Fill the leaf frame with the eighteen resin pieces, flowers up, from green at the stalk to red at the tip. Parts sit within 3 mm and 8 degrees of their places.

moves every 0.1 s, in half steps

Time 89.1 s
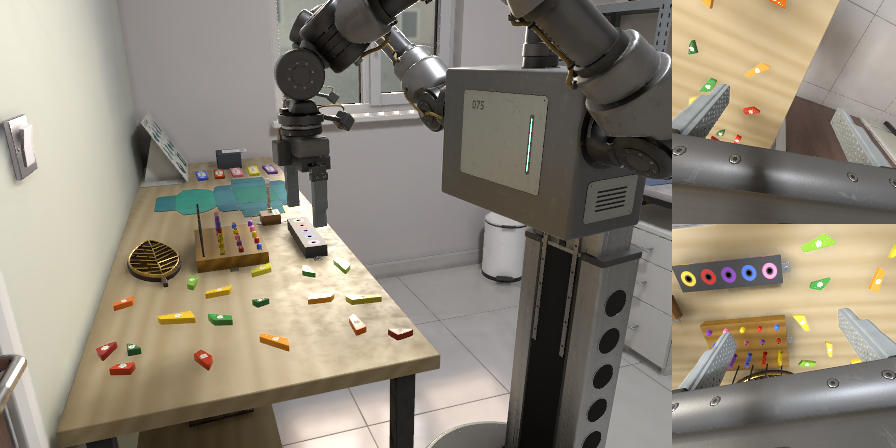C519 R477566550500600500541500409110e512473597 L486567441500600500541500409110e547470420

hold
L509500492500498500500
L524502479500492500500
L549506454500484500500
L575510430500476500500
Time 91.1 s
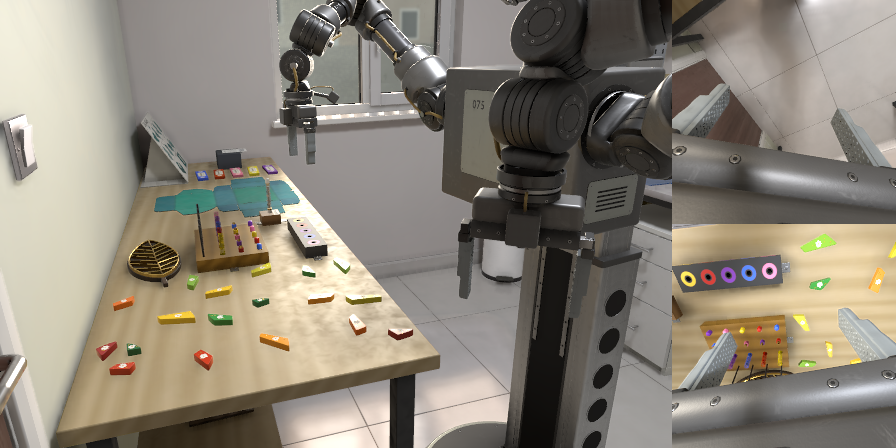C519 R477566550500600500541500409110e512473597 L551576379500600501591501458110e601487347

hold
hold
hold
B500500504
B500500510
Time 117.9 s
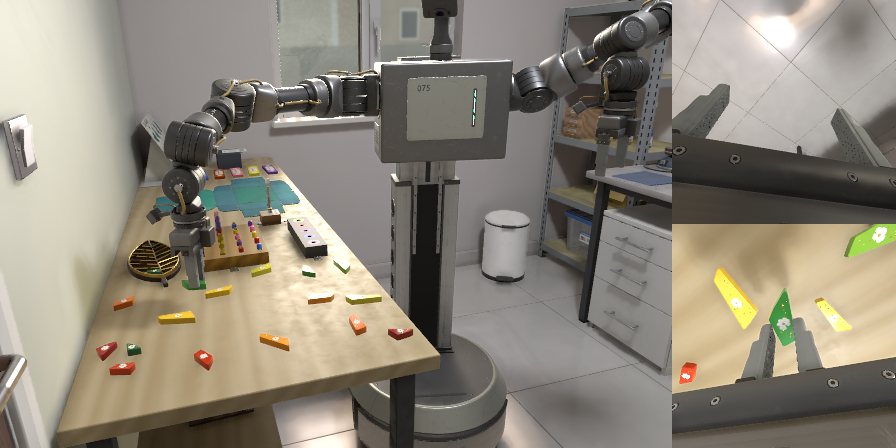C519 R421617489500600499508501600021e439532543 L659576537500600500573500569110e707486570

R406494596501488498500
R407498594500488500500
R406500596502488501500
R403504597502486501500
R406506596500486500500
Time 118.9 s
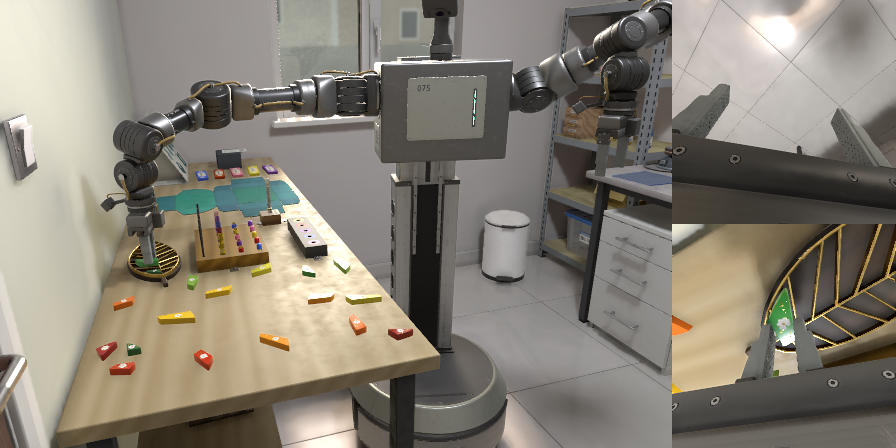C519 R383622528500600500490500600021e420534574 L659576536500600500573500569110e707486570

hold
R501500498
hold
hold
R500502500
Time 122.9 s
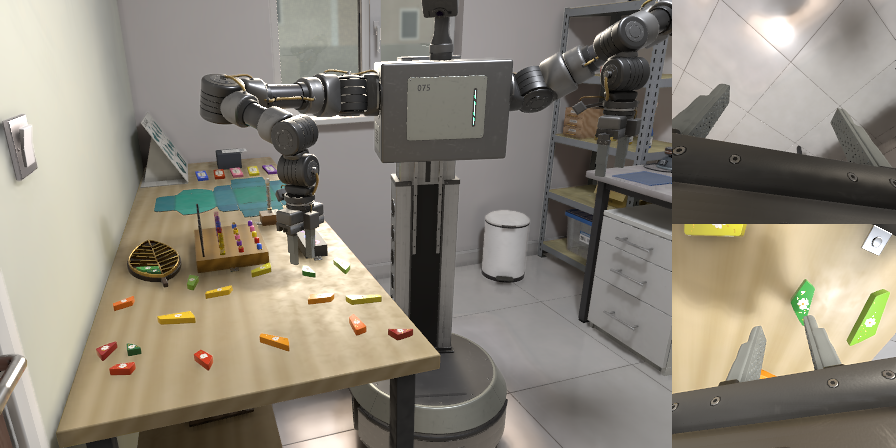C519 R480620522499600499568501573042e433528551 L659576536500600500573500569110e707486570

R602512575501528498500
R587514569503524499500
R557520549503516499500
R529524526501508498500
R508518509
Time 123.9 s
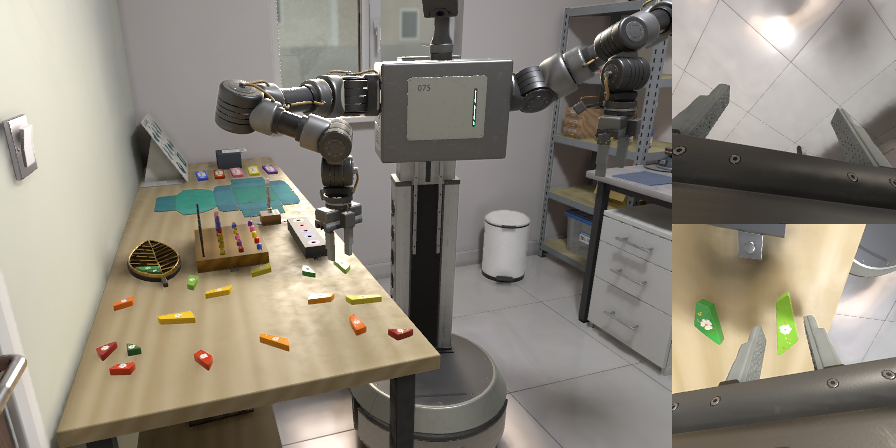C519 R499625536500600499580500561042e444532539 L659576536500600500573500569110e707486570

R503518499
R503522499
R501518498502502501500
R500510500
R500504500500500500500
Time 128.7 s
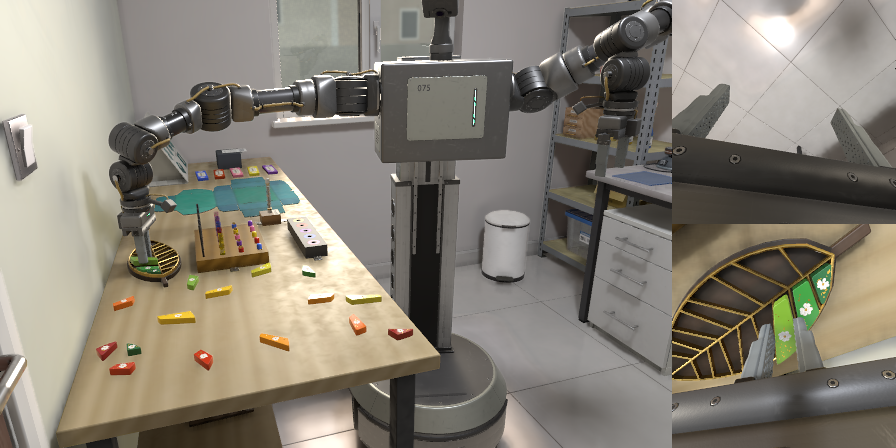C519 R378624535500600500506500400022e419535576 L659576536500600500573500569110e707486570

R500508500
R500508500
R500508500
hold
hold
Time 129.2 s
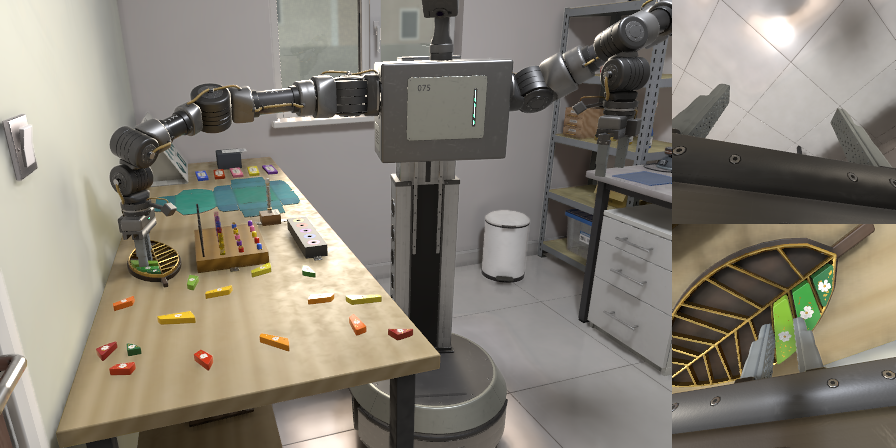C519 R378626535500600500505500400022e419536576 L659576536500600500573500569110e707486570

hold
R500498500500500500510
R500498500500500500509
hold
hold
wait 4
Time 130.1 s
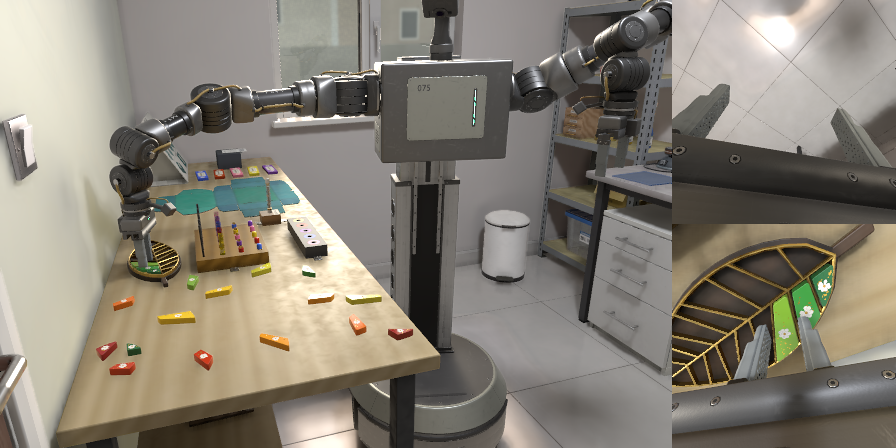C519 R378626535500600500505500400031e419536576 L659576536500600500573500569110e707486570

R510488499500494500500
R525476493500484500505
R554474483500462500500
R582482473500442500500
R601488468500430500500
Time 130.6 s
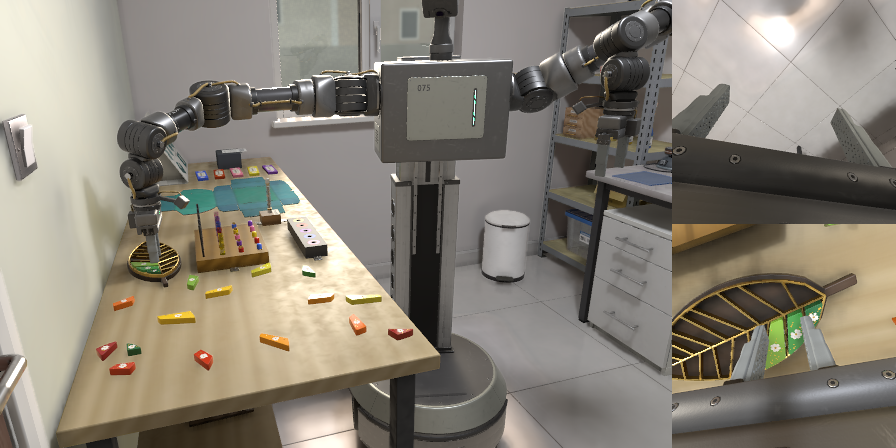C519 R388622531500600500530500405036e417534581 L659576536500600500573500569110e707486570

R607492467500426500500
R608496465501424498500
R608496465501424498500
R609498466501424498500e511488469 Le500502500
R609498466500426500500
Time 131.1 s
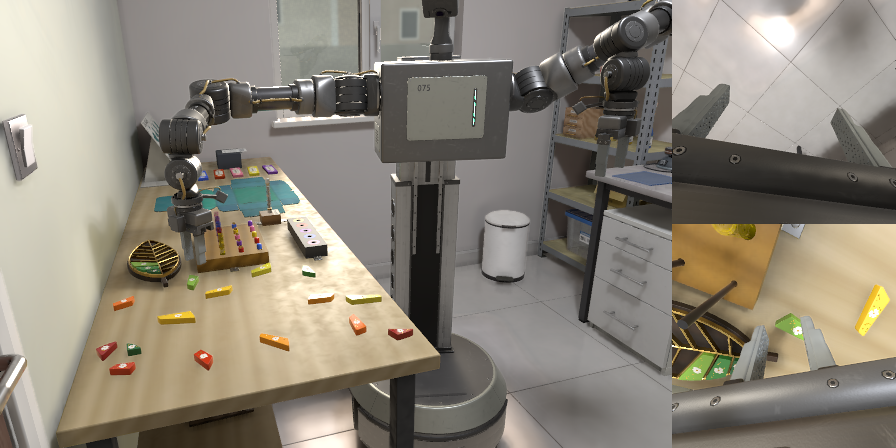C519 R413620523500600500579500439036e418532579 L659576536500600500573500569110e707486570

R608498465500426500500
R608498465501426498500
R607500467501424498500
R608500465501424498500e531486437
R608498465500426500500e535484435
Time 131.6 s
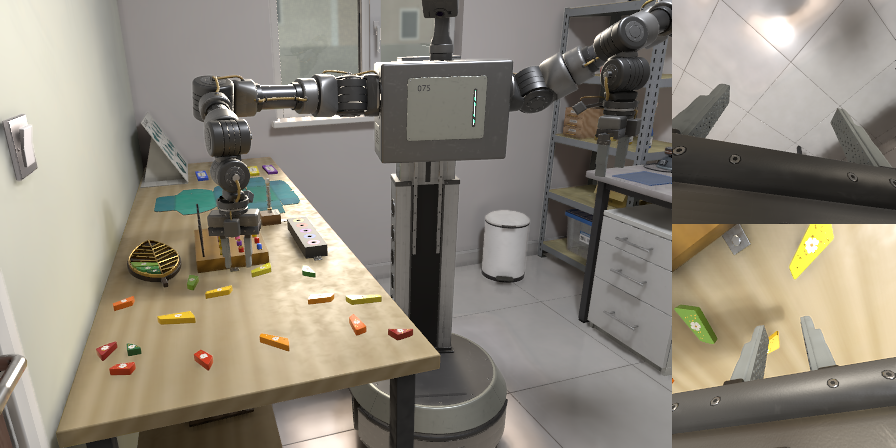C519 R443620513500600500600500509036e424530565 L659576536500600500573500569110e707486570

R608498465500426500500e543486430
R609500466501424498500e548488428
R608502465501424498500e553488429
R608500465499424497500e559490430
R607500467498426499500e562492432
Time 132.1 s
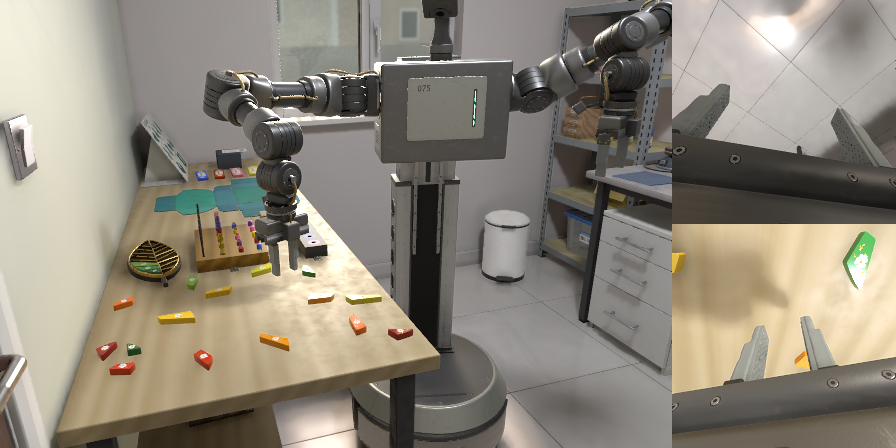C519 R471620503500600500572500569036e437526546 L659576536500600500573500569110e707486570

R609502466500426500500e573490429
R608502465500426500500
R606504464500426500500
R608504465499426497500
R599508469498430499500
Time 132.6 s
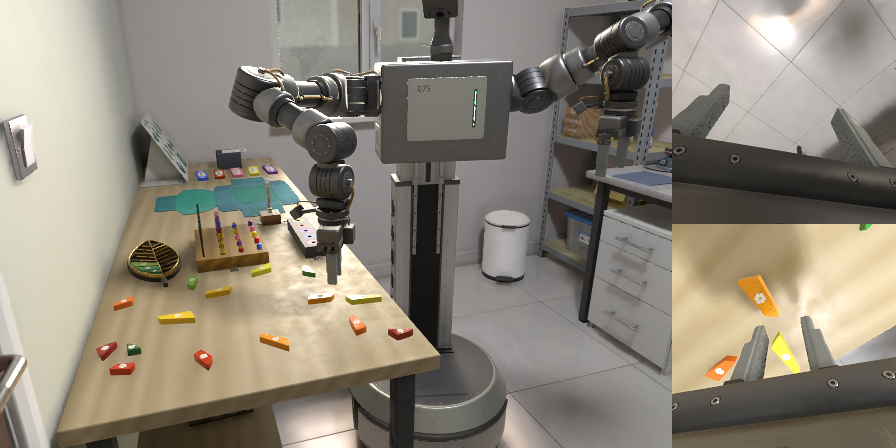C519 R499621494500600500513500599036e457525529 L659576536500600500573500569110e707486570

R588510472500438500500
R559518481500458500500
R529524489500480500500
R506518497498494499500
hold
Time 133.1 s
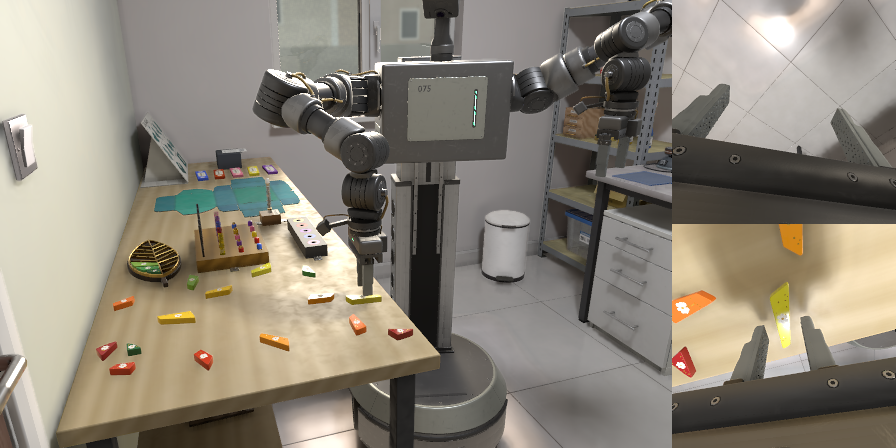C519 R512625489500600500481499598036e469527522 L659576536500600500573500569110e707486570

hold
R502498501500500500500
hold
R503504499
R501514498500504500500
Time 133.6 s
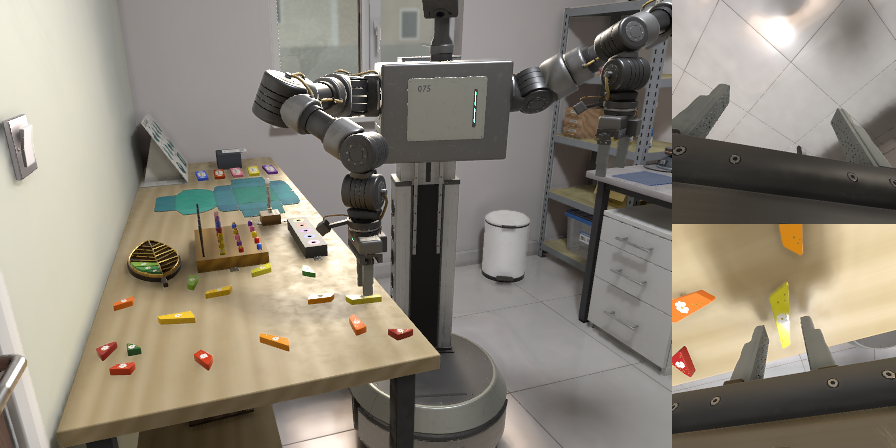C519 R512625489500600500481500598036e469527522 L659576536500600500573500569110e707486570

R500520500e509510496
R500520500e506506497
R501514498
hold
hold
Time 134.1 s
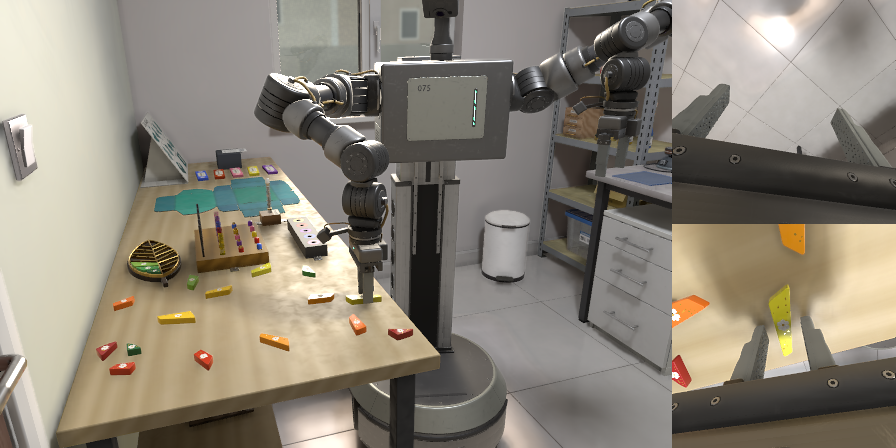C519 R512630489500600500482500598036e471529521 L659576536500600500573500569110e707486570

hold
R499500502500500500464
hold
hold
hold
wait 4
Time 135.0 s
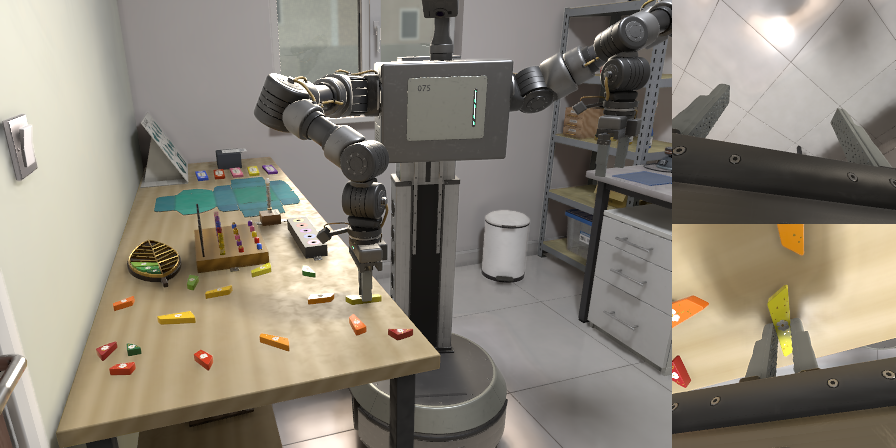C519 R512630489500600500482500598016e471529521 L659576536500600500573500569110e707486570

R496482500500504500500
R483464502500512500500
R450456503500532500500
R415460507500552500500
R396468509500564500500
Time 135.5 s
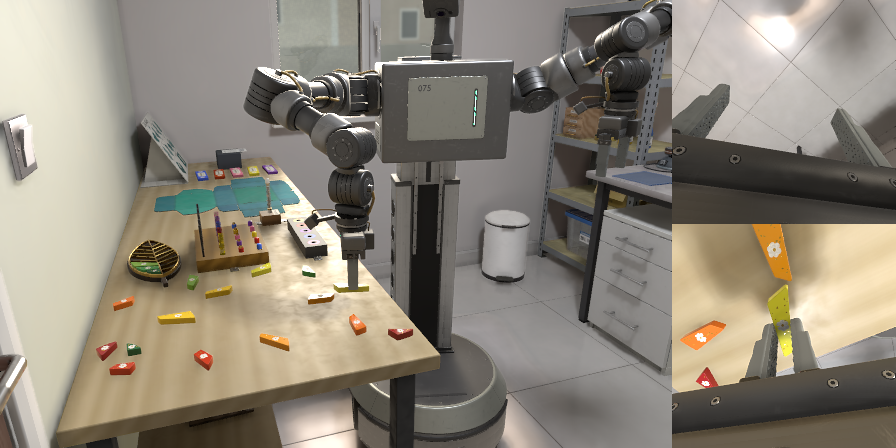C519 R503622490500600500503500600016e462526526 L659576536500600500573500569110e707486570

R387476511500568500500
R389486517502570501500e426496552
R391490518502570501500e432494553
R391490521500570500500
R390492522500572500500
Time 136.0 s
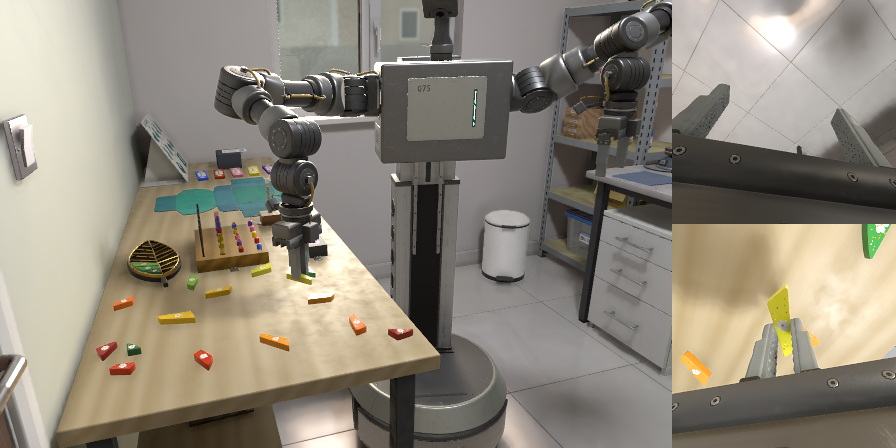C519 R475618494500600500561500579016e443525540 L659576536500600500573500569110e707486570

R389494524500572500500
R390498527499570502500
R394498529499570502500
R394498531502572501500
R395498534502572501500e461506556
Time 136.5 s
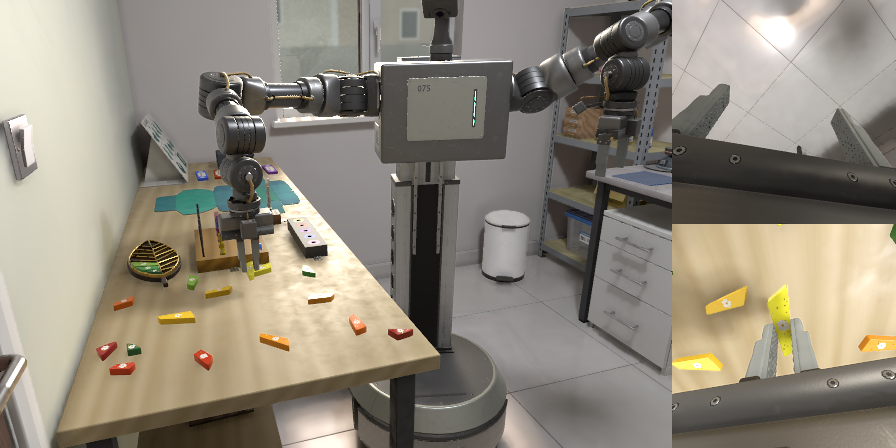C519 R447617502500600500596500527016e429528556 L659576536500600500573500569110e707486570

R396500537500570500500e467506553
R395500539499570502500e469504554
R397500542499572502500
R398500545500572500500
R400500546500570500500
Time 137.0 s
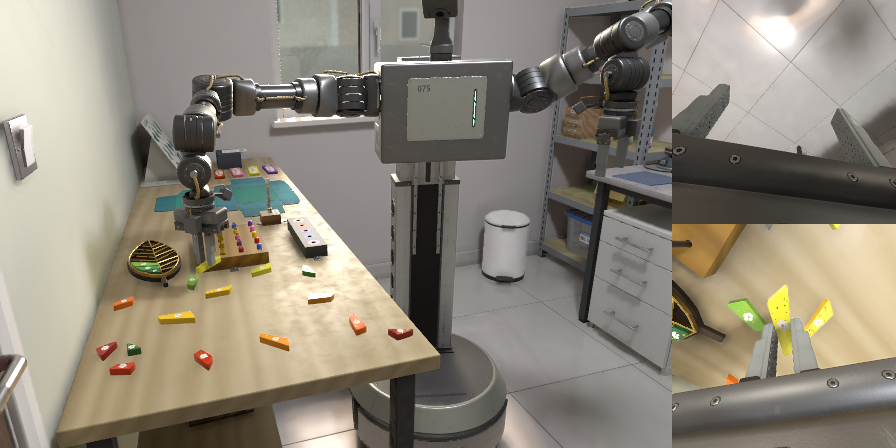C519 R423617511500600500595500469016e422530570 L659576536500600500573500569110e707486570

R399502551502570501500
R401502552502572501500
R402502554499572502500
R404504555499570502500
R404504558501570503500
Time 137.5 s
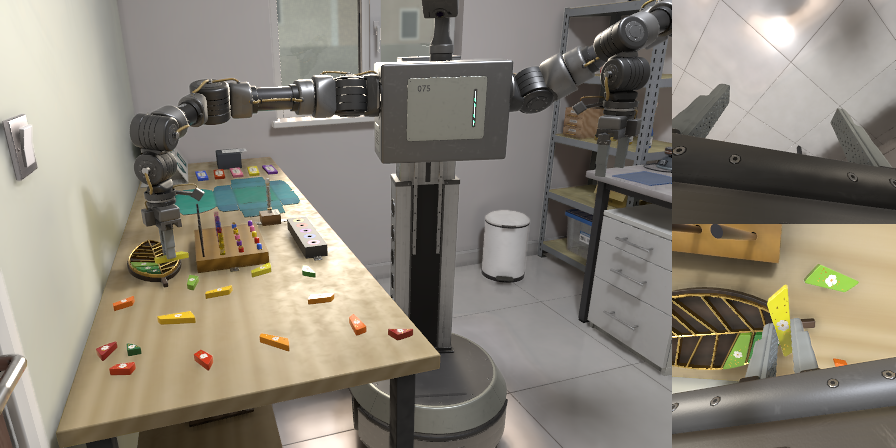C519 R394618526500600500553500415016e418533580 L659576536500600500573500569110e707486570

R406506559502568501500
R414510557500564500500
R424512551499556502500
R450516536501538503500
R473518519502520501500
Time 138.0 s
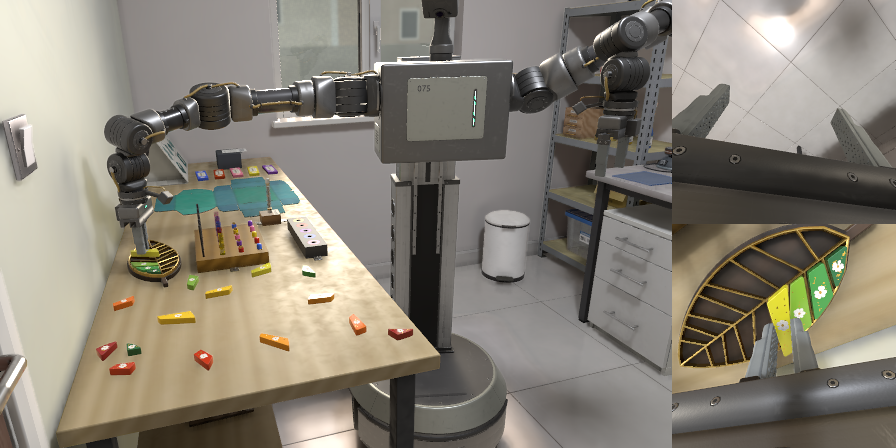C519 R375620539500600500506500400016e418536580 L659576536500600500573500569110e707486570

R492514507
hold
R500500500
hold
hold
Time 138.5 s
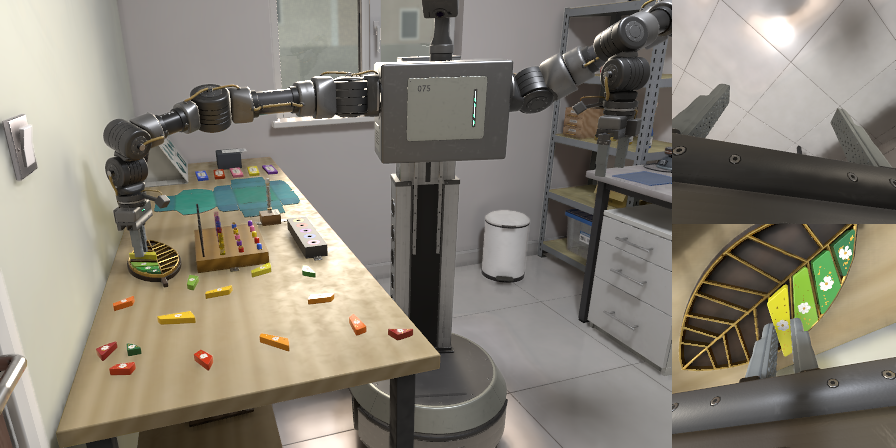C519 R373622541500600500500500400016e418537578 L659576536500600500573500569110e707486570

R500502500
R501506498
R501510498
R500510500
R500510500
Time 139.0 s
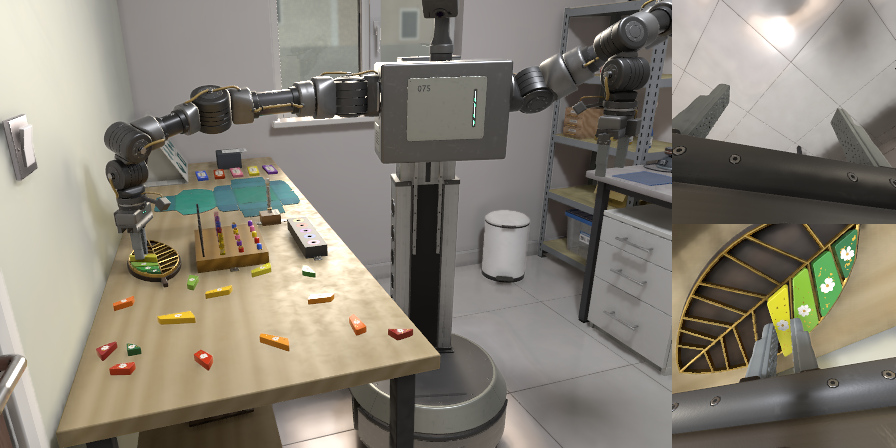C519 R373624541500600501500501400016e419537578 L659576536500600500573500569110e707486570

R500510500497500501500
R500508500
hold
hold
hold
R500502500502500501510
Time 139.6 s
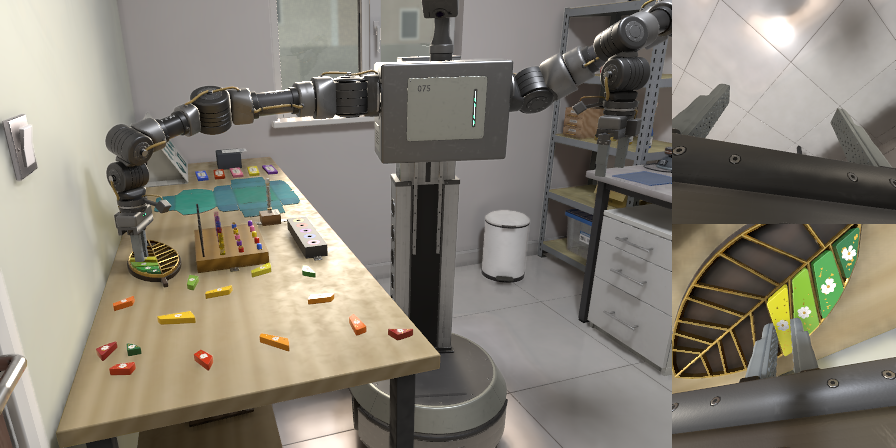C519 R373625541500600499500499400016e418538579 L659576536500600500573500569110e707486570

R500502500502500501509
hold
hold
hold
hold
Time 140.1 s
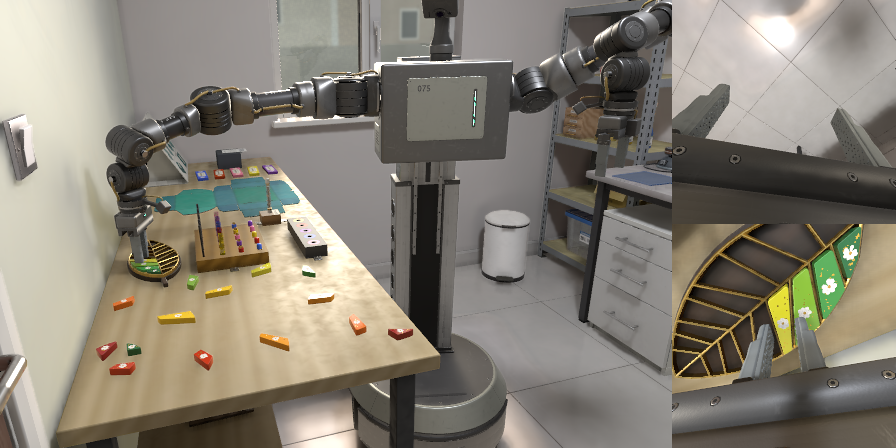C519 R373626541500600500500500400025e418538578 L659576536500600500573500569110e707486570

R503478499
R507456495500496500500e497476510
R529430477500482500500e496466511
R554418457501468498500e499462506
R578426441501454498500e503460499
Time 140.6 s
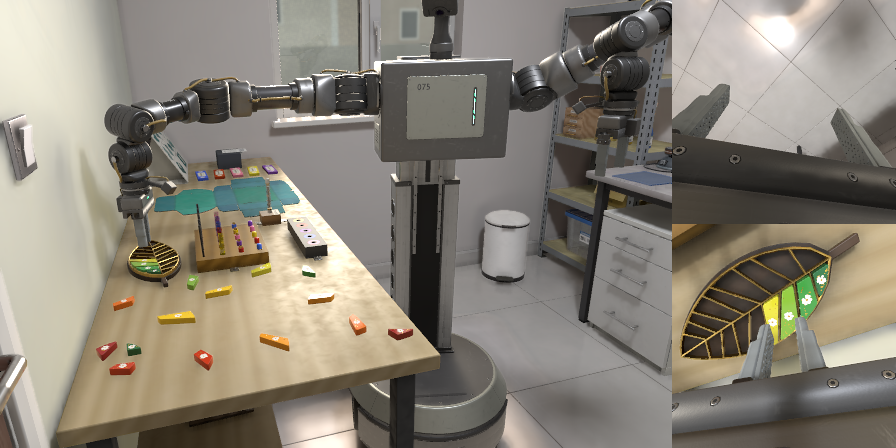C519 R379613536500600500512500401025e418532580 L659576536500600500573500569110e707486569

R593442431500446500500e507460488
R602460432500440500500e509464480
R606472436501438498500e512468475
R611480444501436498500
R615484448500434500500
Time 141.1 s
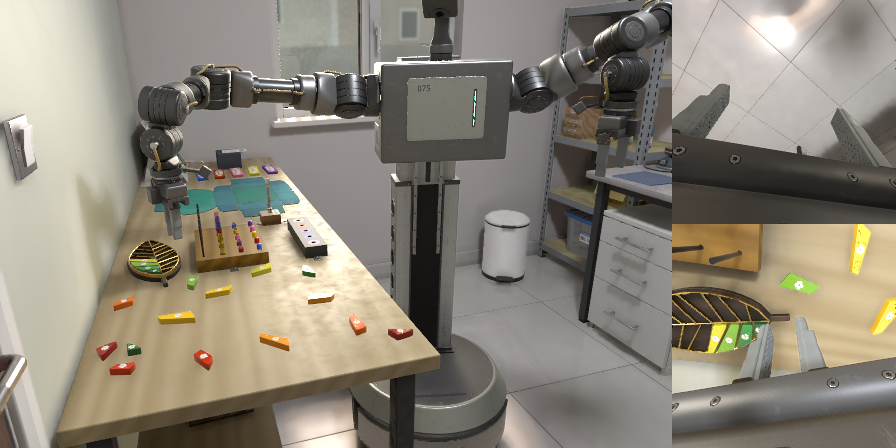C519 R407602518500600500565500424025e420523576 L659576536500600500573500569110e707486570

R617490457500434500500
R620494463501432498500
R621496470501432498500
R624498477501432498500e522480462
R625500487499432497500e524478463
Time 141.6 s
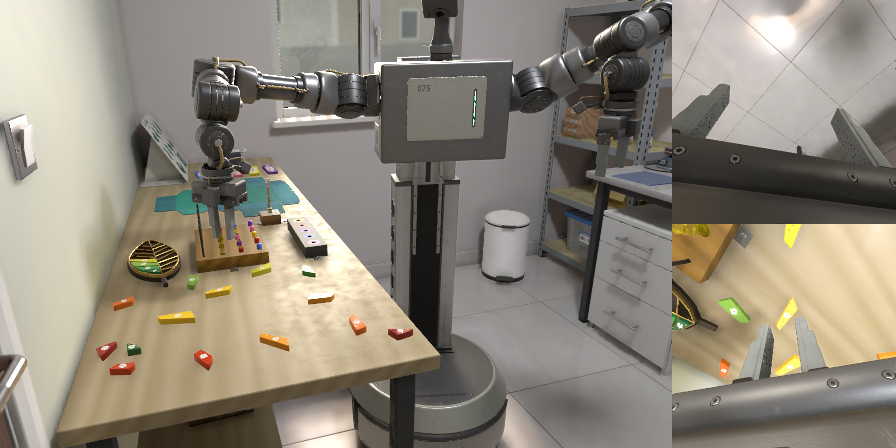C519 R434601510499600500595501468025e424519567 L659576536500600500573500569110e707486570

R625500496501432498500
R624502505501432498500
R626502510502432497500
R625502519502434497500
R626502526501434498500e537482452
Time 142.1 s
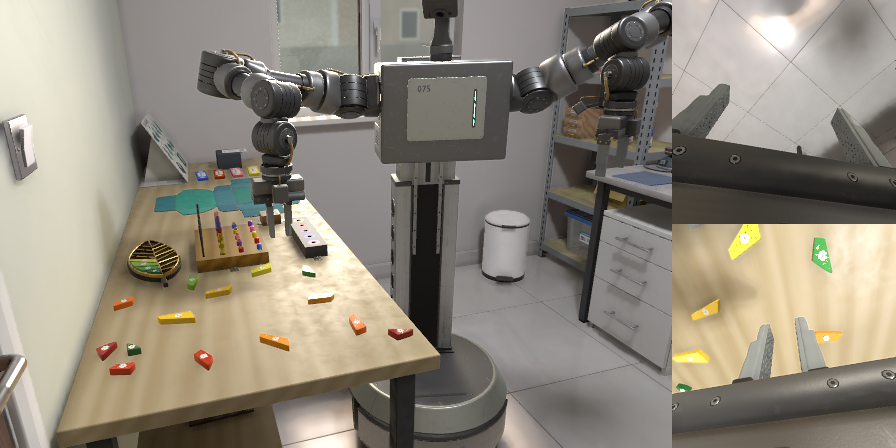C519 R469601511499600500594501533025e431515556 L659576536500600500573500569110e707486570

R625500535501436498500e543478449
R625500539501438498500e550478446
R616502543502442497500e553482448
R603502545501448498500
R577500535501462498500
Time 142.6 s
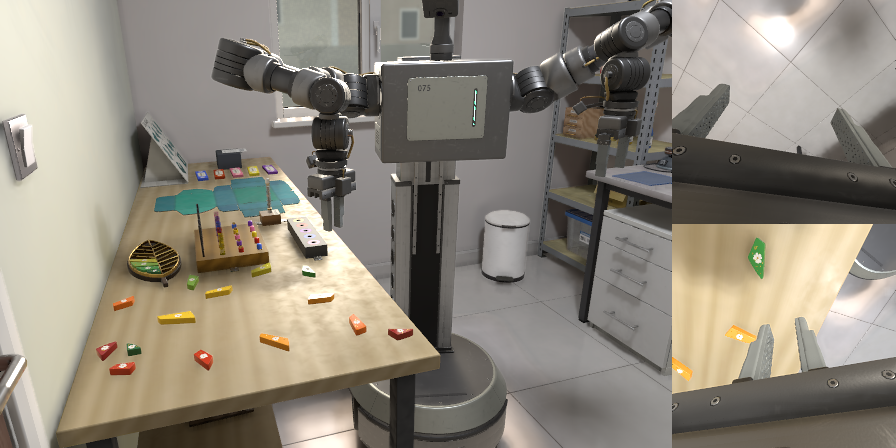C519 R498601521499600499566501575025e444510542 L659576536500600500573500569110e707486570

R549502523501476498500
R524502511502488497500
hold
hold
hold
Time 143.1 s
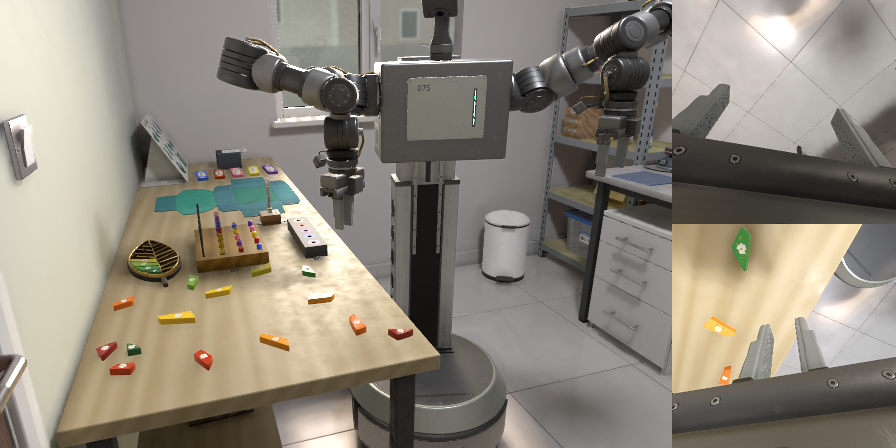C519 R502601523500600500560500580025e448509539 L659576536500600500573500569110e707486570

hold
B503500501
B514500504
B528500508
B543500513
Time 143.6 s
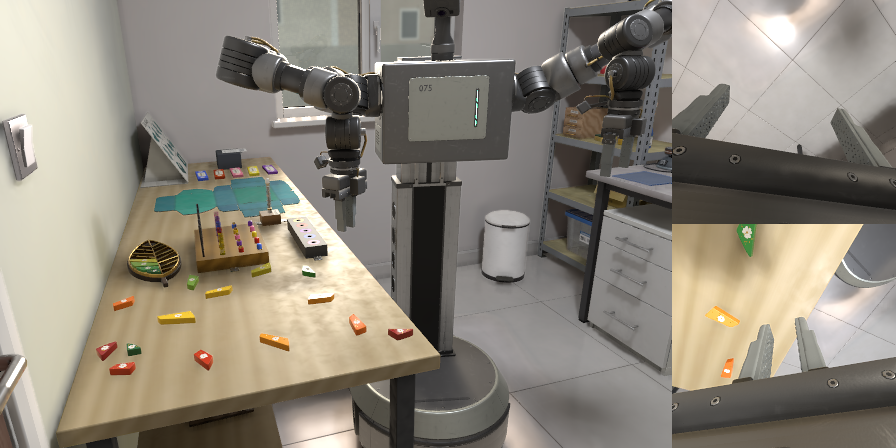C519 R503600518501600500559500581025e449509532 L660575533500600499572501569110e708486565

B552501516
B559501518
B560501516
B558501515
B551501514
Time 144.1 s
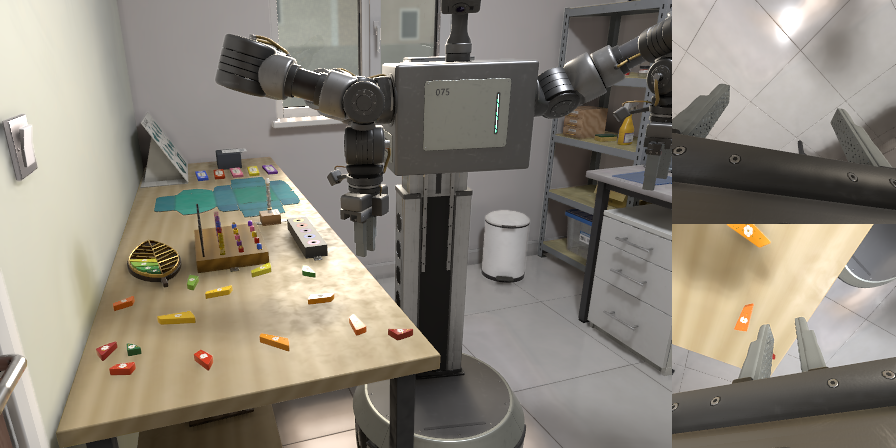C519 R513601479500600501554499584025e457509495 L669576505500600500567500574110e714486544

B539500511
B526500506
hold
B502500494
B499500480
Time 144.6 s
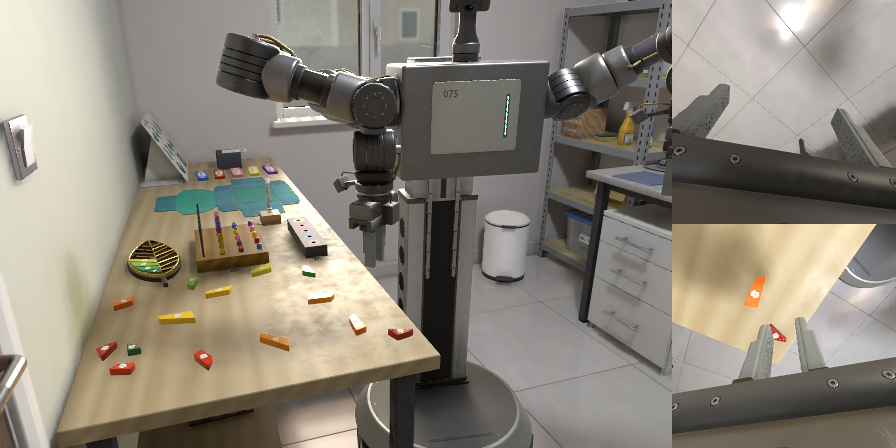C519 R515601471500600500553500585025e461509482 L671576497500600500567500574110e716486535

B500500465
R496502495 L497502494 B500500452
R495502497 B500500441
L497498498 B500500432
B500500427
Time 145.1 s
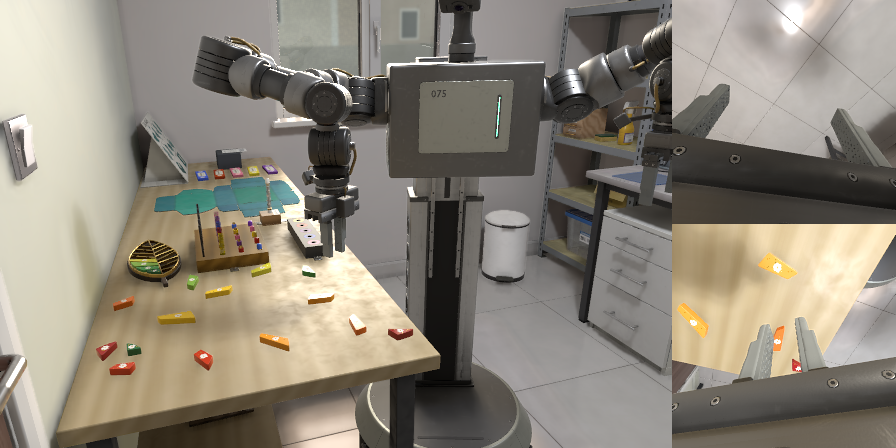C519 R496601483500600501567499574025e444509505 L654576481500600500579500562110e705486510

B500500423
B500500425
R500502500 B500500427
B500500434
B500500441
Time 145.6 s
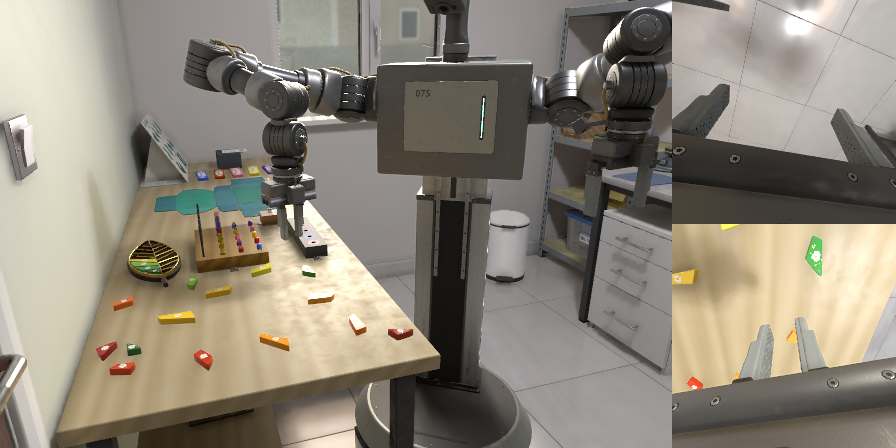C519 R471601511501600500586499551025e428509543 L622576463500600500593500536110e681486478

R502498501 B500500452
B500500465
R502498497 B500500479
L504502500
R504500498
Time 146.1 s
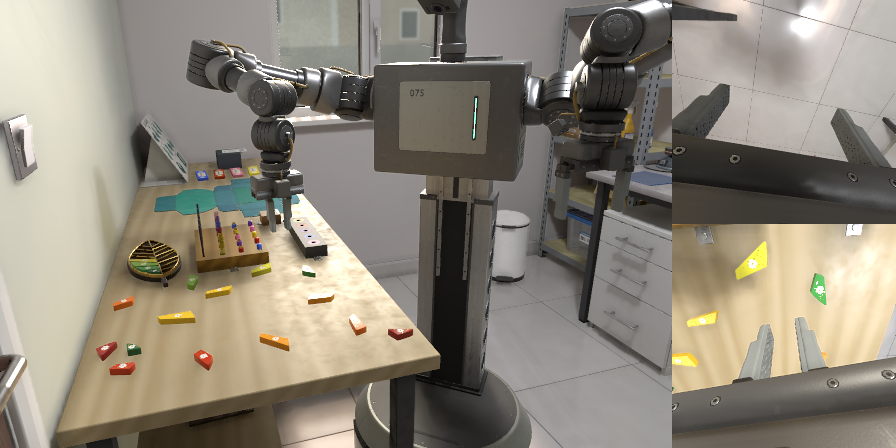C519 R465601520501600500590499543025e425509560 L611576460500600500596500527110e669486467

R503500499
hold
hold
R510512506500500500519
R524528511
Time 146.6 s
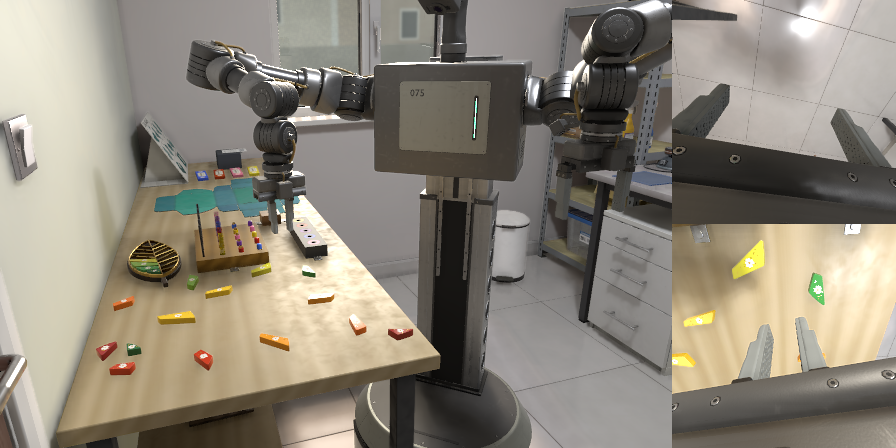C519 R467603521501600500590499543033e425510559 L611576460500600500596500528110e669486467

R543552522
R556572527
R554586526
R536584518
R517564510500500500500e509550473
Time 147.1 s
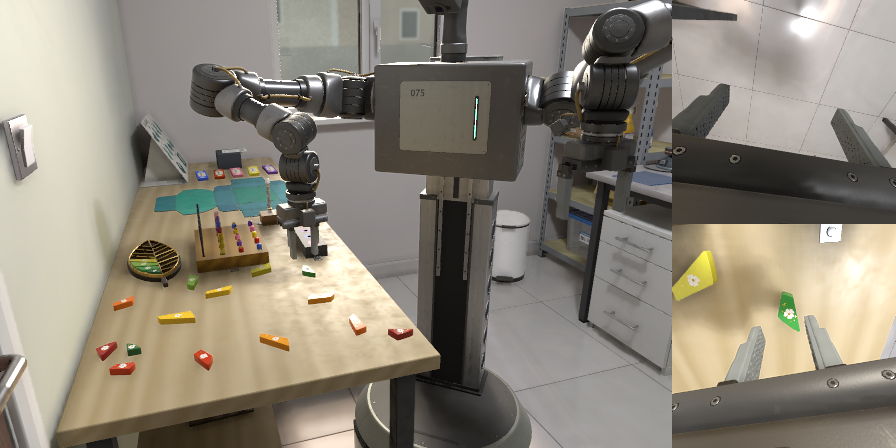C519 R478622526500600500590500543044e428523547 L611576460500600500596500528110e669486467

R506542506e506530485
R502520501
hold
hold
hold
R500508500
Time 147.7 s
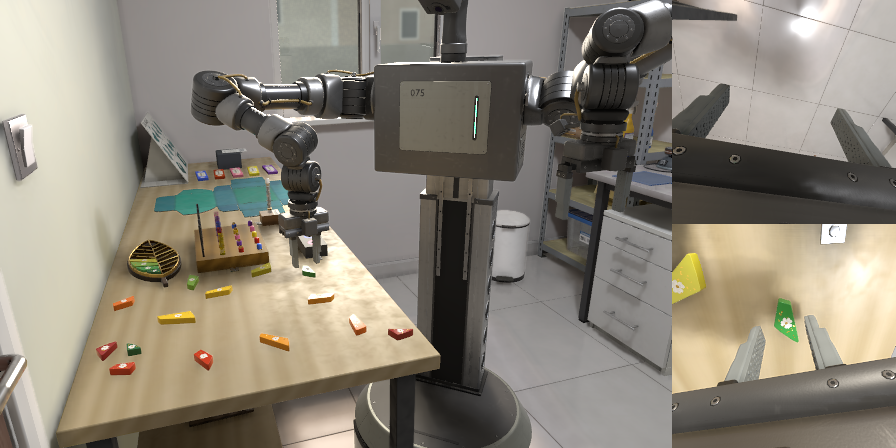C519 R478626526500600500590500544044e429528545 L611576460500600500596500528110e669486467

R500516500500498500500
R500520500
R500518500
hold
hold
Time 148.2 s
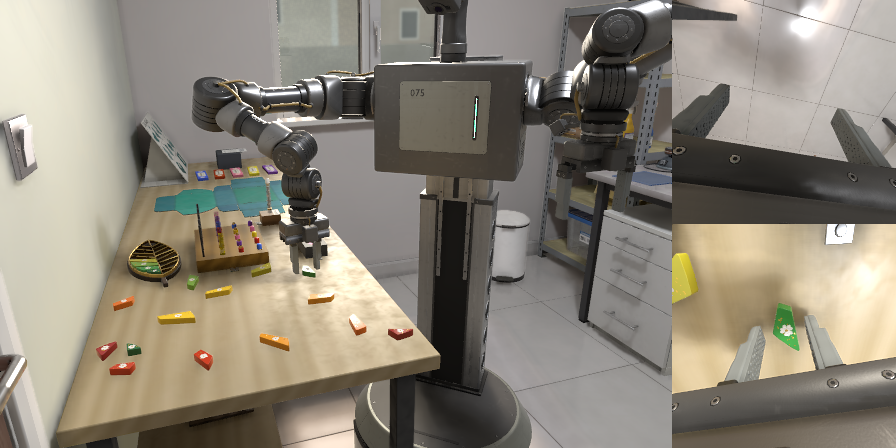C519 R479630526500600500590500544044e429531545 L611576460500600500596500528110e669486467

hold
R500500500499500502460
R500500500500500500460
R500500500500500500460
R500500500500500500466
hold
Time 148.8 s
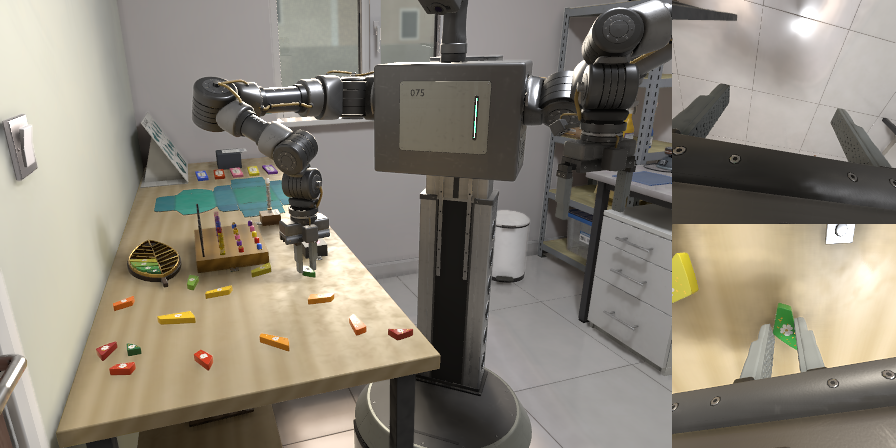C519 R479630526500600500590500544023e429531545 L611576460500600500596500528110e669486467

hold
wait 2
R495480497500498500500
R485458489500492500500
R459444467500472500500
R430446446500452500500
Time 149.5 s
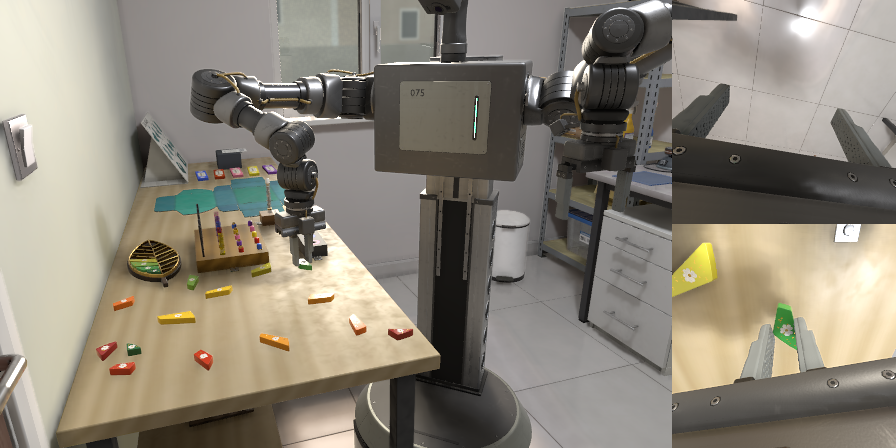C519 R475623523500600500586500552023e427525548 L611576460500600500596500528110e669486467

R404456434500438500500e479460548
R395470437500432500500e484472539
R391482449500426500500e489482531
R388488459499422502500e492486526
R388494475499422502500
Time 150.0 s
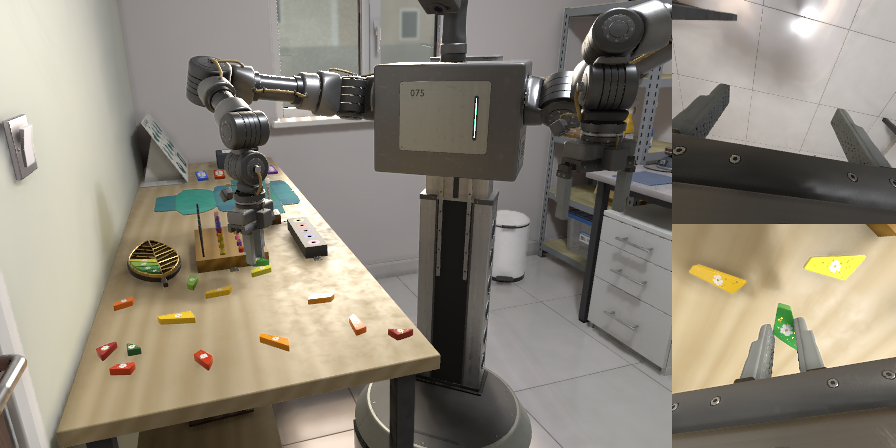C519 R448615509501600501541499591023e424519558 L611576460500600500596500528110e669486467

R387496488499420502500
R389498505499420502500
R388500519499420502500e483510541
R391502537500420500500e481514549
R395504550500422500500e481520554
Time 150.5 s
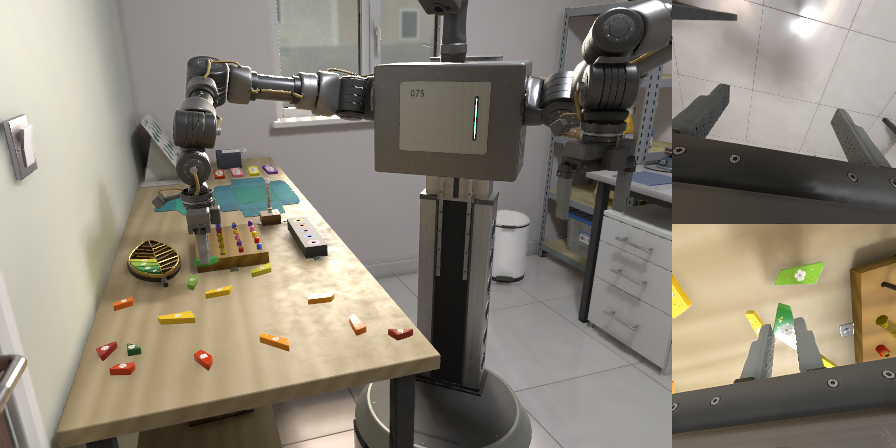C519 R419615512501600500472500596023e420520567 L611576460500600500596500528110e669486467

R399504564499424502500
R403506573499426502500
R414510577500434500500e486516564
R427514575502442501500
R450520554502460501500
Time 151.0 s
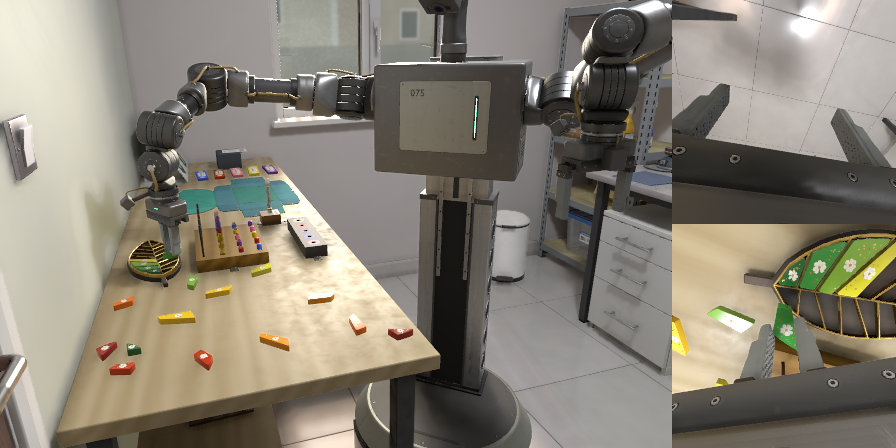C519 R396617531501600500422500563023e417524583 L611576460500600500596500528110e669486467

R472522528499478502500
R492516509
hold
hold
hold
